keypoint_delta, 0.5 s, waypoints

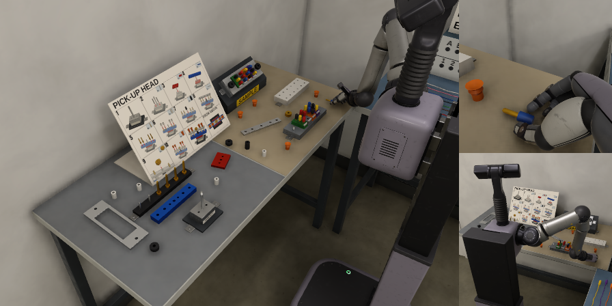R 435 972 1463, -60 70 37, 52 -1 85, 9, tips 13 24 104, 13 56 106, 5 37 62, -8 34 55. Base. Camera 1833, 0 65 76, 100 0 0

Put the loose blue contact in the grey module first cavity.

R500502500505501506495501490t499507500i501490500m500499500r500500499 B500500500
